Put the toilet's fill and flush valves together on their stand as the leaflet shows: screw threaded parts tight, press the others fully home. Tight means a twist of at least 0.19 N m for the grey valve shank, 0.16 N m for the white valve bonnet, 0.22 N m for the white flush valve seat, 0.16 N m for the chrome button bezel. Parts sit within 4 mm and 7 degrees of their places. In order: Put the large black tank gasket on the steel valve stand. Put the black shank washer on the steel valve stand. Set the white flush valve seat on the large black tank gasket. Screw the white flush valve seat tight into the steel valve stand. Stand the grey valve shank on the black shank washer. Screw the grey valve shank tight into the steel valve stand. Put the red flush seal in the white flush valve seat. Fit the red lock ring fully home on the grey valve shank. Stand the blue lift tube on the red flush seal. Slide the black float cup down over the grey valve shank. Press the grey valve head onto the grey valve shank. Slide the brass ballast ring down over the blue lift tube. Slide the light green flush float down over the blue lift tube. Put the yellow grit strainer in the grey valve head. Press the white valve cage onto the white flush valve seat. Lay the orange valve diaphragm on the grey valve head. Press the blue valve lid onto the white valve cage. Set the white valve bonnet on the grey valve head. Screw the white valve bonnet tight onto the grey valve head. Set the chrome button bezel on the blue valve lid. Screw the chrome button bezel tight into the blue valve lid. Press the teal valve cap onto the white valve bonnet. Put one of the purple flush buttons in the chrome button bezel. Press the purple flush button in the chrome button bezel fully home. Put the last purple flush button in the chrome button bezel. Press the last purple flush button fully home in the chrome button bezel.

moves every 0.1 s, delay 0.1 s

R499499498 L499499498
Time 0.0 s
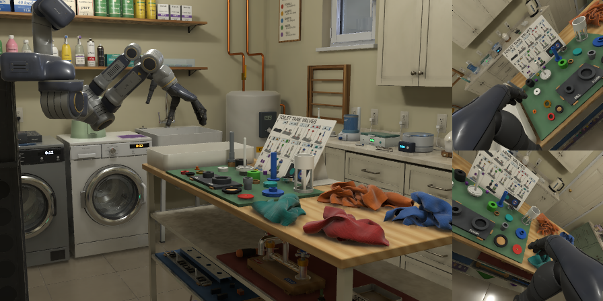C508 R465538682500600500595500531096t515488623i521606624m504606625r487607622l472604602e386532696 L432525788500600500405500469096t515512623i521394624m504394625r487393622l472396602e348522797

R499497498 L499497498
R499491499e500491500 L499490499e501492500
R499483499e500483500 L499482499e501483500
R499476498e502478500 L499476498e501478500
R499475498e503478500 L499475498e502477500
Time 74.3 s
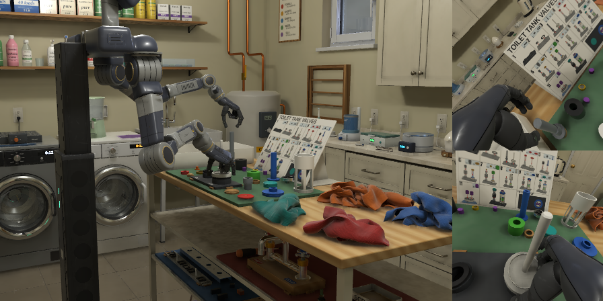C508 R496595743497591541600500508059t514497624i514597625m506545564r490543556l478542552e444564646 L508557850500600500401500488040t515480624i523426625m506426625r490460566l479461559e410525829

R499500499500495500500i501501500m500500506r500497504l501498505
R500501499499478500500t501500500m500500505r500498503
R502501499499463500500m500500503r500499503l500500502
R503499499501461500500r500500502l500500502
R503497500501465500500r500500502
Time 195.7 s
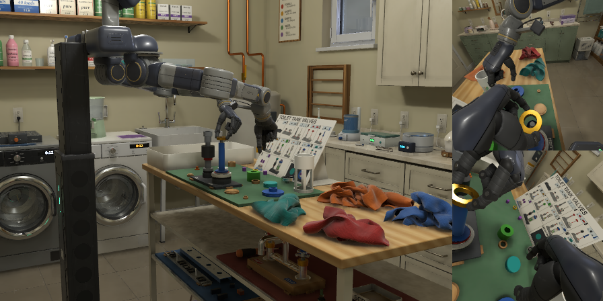C508 R535567722500600500531500595034t515513624i515580625m506543574r490540566l478539559e492504630 L497557744465587464427500568026t516481624i515426625m506455563r490457556l478458551e430511821

R498499502 L497499501
R498499503 L497499502
Lt500487498
hold
hold
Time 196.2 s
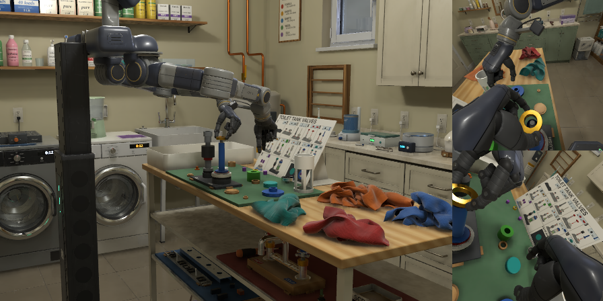C508 R534567723500600500531500595034t515513624i515580625m506543574r490540566l478539559e492504630 L497557744465587464427500568026t517481624i515426625m506455563r490457556l478458551e430511822

hold
L498502499
L497504499
L497505499
L498504499
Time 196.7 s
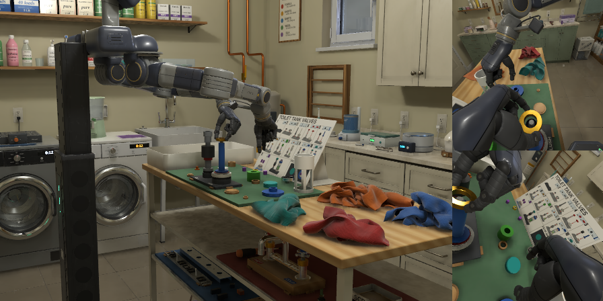C508 R534567723500600500531500595034t515513624i515580625m506543574r490540566l478539559e492504630 L496559744465587464427500569026t516481624i515426625m506455563r490457556l478458551e430511822

L498505500
L499505500
L499505500
L498505500
hold
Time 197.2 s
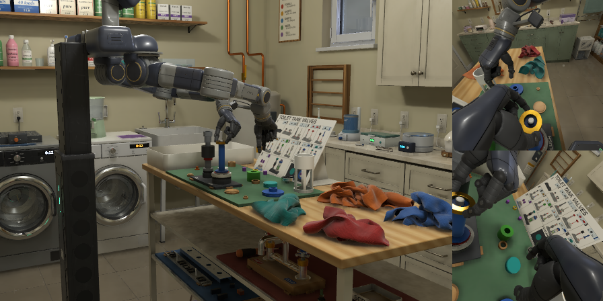C508 R534567723500600500531500595034t515513624i515580625m506543574r490540566l478539559e492504630 L496562744465587464427500569026t516481624i515426625m506455563r490457556l478458551e430513821

L498501501
hold
hold
L499501500
L499513500
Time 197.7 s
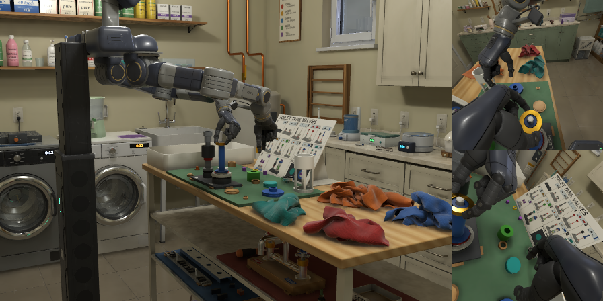C508 R534567723500600500531500595034t515513624i515580625m506543574r490540566l478539559e492504630 L496563744465587464427500568026t516481624i515426625m506455563r490457556l478458551e429514821

L499527500e500513495
L498534500e500517493
L499534500e499518492
L499534501e499518491
L498532500e499517491
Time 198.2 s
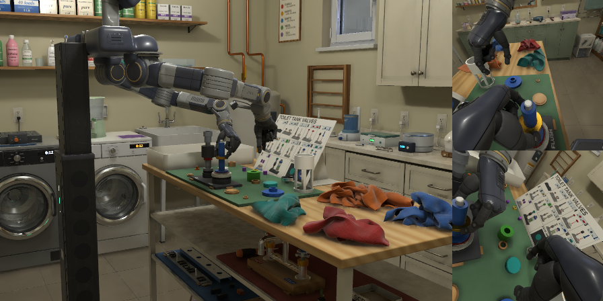C508 R534567723500600500531500595034t515513624i515580625m506543574r490540566l478539559e492504630 L496578744465586464427500569026t516481624i515426625m506455563r490457556l478458551e429521818

L498524500e500513493
L499516500e500508495
L499507500
hold
R498499500 Lt499487498
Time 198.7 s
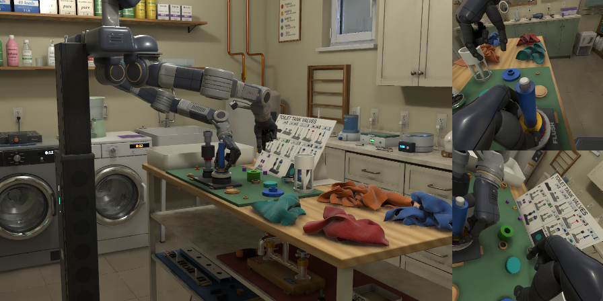C508 R534567723500600500531500595034t515513624i515580625m506543574r490540566l478539559e492504630 L496588744465586464427500569026t516481624i515426625m506455563r490457556l478458551e429527815

hold
Rt500496500i500504500 L498499501t500490498i501510498
Rt500490500i500511500 Lt501497500i500503500
Lt502501500i500499500
L499499500t501502500i500498500
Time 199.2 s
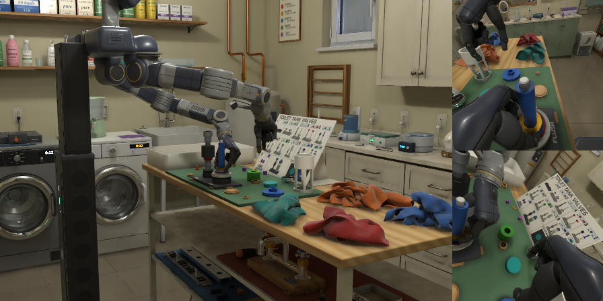C508 R534567723500600500531500595043t515507624i515587625m506543574r490540566l478539559e492504630 L496588744465587464427500568027t515482624i515425626m506455563r490457556l478458551e429527815

Lt501503500i500497500
Lt500504500i500496500
Lt500507500i500493500m500501505r500502503l500501502
Li500494500m500501506r500501503l501502505
Lm500500506r500502506l500501504
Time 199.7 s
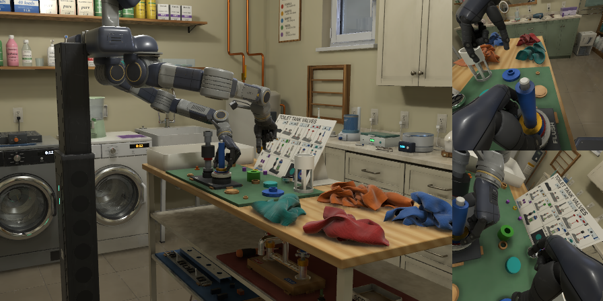C508 R534567723500600500531500595049t515503624i515591625m506543574r490540566l478539559e492504630 L496588744465587464427500568036t515488624i515419626m506456565r490458557l478459552e429527815

Lm500500506r500501504
Lm500500505l500500502
L498498500m500501504r500500502
L499495501r500500502
L500482503500499499500m500500501r500500502l501500502
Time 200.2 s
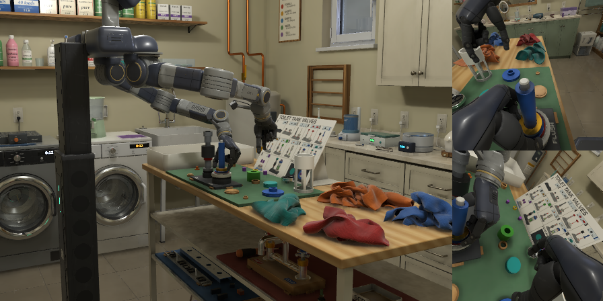C508 R534567723500600500531500595049t515503624i515591625m506543574r490540566l478539559e492504630 L496588744465587464427500568040t516491624i515416626m506456573r490459563l478460557e429527815

L503469507501498498500r500500502
L510471521504495497500r500500502e499479512
L518480535507493495500l500500501e496480512
L521489542509490493500r500501501e496483511
R499499503 L520494542510489492500l500501501e494485511
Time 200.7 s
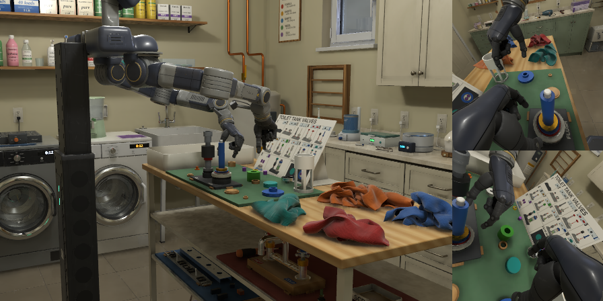C508 R534567723500600500531500595049t515503624i515591625m506543574r490540566l478539559e492504630 L503576755474591468421500562040t516491624i515416626m506456574r490459565l478460559e428519821

R497498517502500504500 L518498540510489493500e495486509
R496498533503501508500 L517499537511489493500
R495505545504502512500 L517501536512488493500
R495513549505503515500 L516502535512488494500
R495519549506504516500e513524545 L516504534512488494500
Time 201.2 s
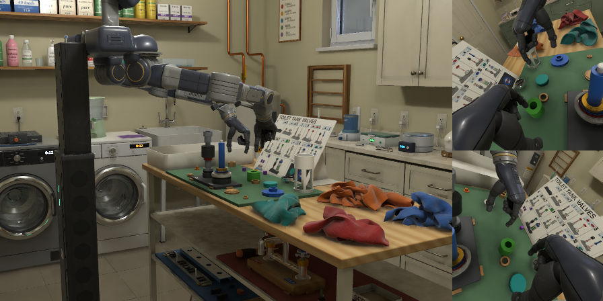C508 R533568738486599505533500594049t515503624i515591625m506543574r490540566l478539559e497507640 L514576776492598484410500543040t516491624i515416626m506456574r490460566l478461560e425511826

R495522547507504516500e508525545 L516504533513488495500e507483499
R495527544507503516500e503528547 L516505533513489496500e510483496
R495531539506502514500 L517506534513489496500e512487493
R496533526504502509500 L518510536513488496500e514493490
R497530512502502504500 L519513537513488497500e517498486
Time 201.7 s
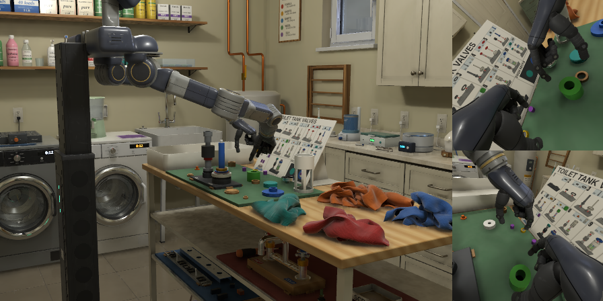C508 R530583763458589517538501593049t515503624i515591625m506543574r490540566l478539559e501521664 L525580796501600506403500523040t516491624i515416626m506456574r490460566l478461560e428503825

R499518503 L519518537512489498500e520506482
L517523534511491498500
L511527523508494499500
L504527511505496500500
R499499500500500500500 L500518503
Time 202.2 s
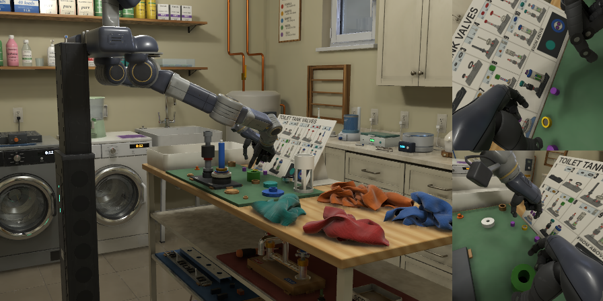C508 R530589764457588518539500592049t515503624i515591625m506543574r490540566l478539559e499527669 L534592814501597524400500506040t516491624i515416626m506456574r490460566l478461560e436506817

hold
hold
R498499499
hold
hold
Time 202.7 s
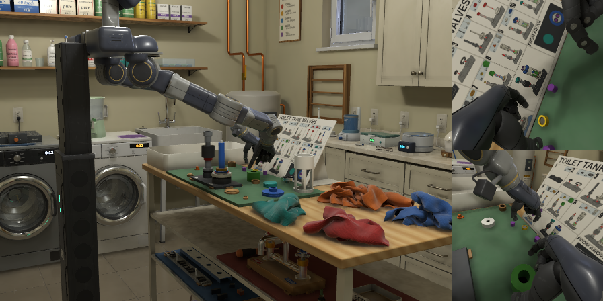C508 R530589764457588518539500592049t515503624i515591625m506543574r490540566l478539559e499527669 L534595814501597526400499505040t516491624i515416626m506456574r490460566l478461560e438510815

R499499499
L498499498
R499499499
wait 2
R500512500t500505501i500494501
R501524500t501516500i501483500m500500498r500500498l501501499
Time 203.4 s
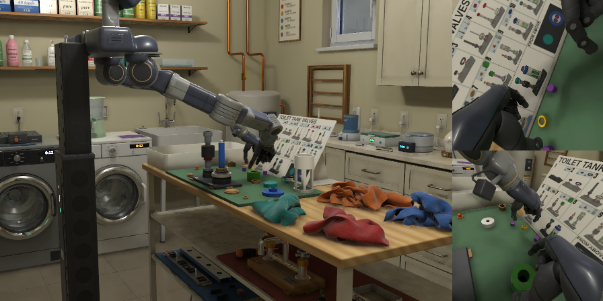C508 R530589764457588518539500592049t515503624i515591625m506543574r490540566l478539559e499527669 L534595814501597526400499505040t516491624i515416626m506456574r490460566l478461560e438509815

R499522500t500505500i500494500m500500501r501500500l501500500
R499512500t501516499i501484499m500500498r500501498l501500499
R498505500t500495500i500506500m500500501r500500501l500500501
R498501499
Rt499494500i499508500
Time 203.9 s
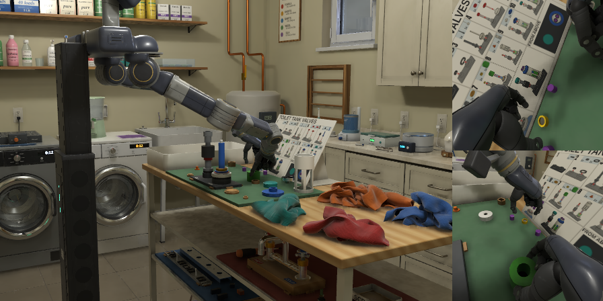C508 R530598764457588518539500592034t516513625i515579625m506543573r490540565l479539559e497531673 L534595814501597526400499505040t516491624i515416626m506456574r490460566l478461560e438509815

Rt500497500i500503500
Rt500504500i500495500
Ri500495500
Ri500495500
Rt500503500i500495500
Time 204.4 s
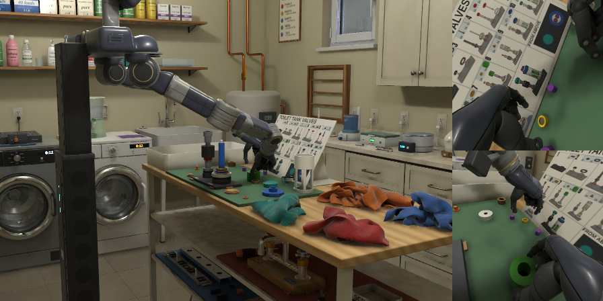C508 R530598764457588518539500592037t515510625i515582625m506543574r490540566l479539560e497531673 L534595814501597526400499505040t516491624i515416626m506456574r490460566l478461560e438509815

Rt500503500i500495500
Rt500498500i500499500
Rt500503500i500497500
Rt500508499i501493499m500500497r500500498l500500498
Rt500512499i501489499r500500497l501500497
Rm500500497
Rt501512499i501488499m500500497r500500497l501501497
Rm500500497r500500497
